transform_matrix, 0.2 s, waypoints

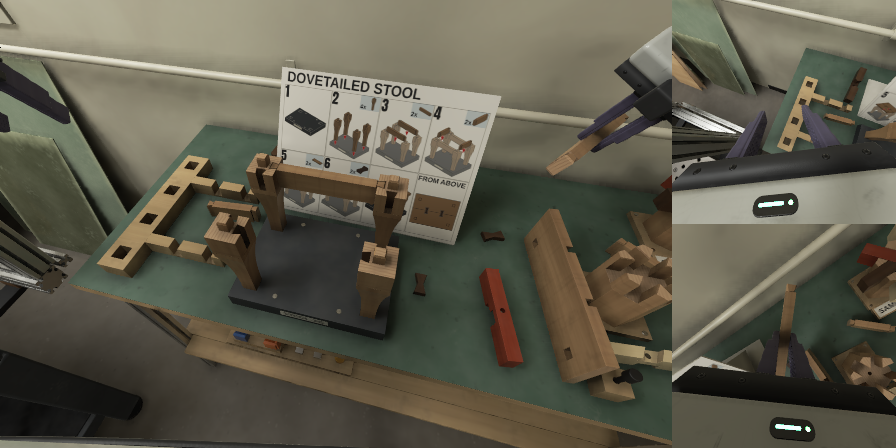R 588 -417 241, 46 -6 -88, -72 -60 -34, 17. L 512 444 310, 55 17 -82, 30 -95 0, 66. Base. Head 2 52. Camera 145 2 553, 62 2 -79, 3 -100 0
right matrix: 0.510 -0.724 0.465 0.588 -0.797 -0.601 -0.063 -0.417 0.325 -0.339 -0.883 0.241; gripper: 0.017
left matrix: 0.782 0.297 0.548 0.512 0.243 -0.955 0.170 0.444 0.574 0.000 -0.819 0.310; gripper: 0.066
base: 0.000 0.000 0.000
head: 0.033 0.906

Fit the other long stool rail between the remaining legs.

right matrix: 0.719 -0.540 0.437 0.566 -0.616 -0.787 0.041 -0.362 0.322 -0.299 -0.899 0.256; gripper: 0.000
left matrix: 0.781 0.297 0.549 0.512 0.243 -0.955 0.170 0.444 0.575 0.001 -0.818 0.311
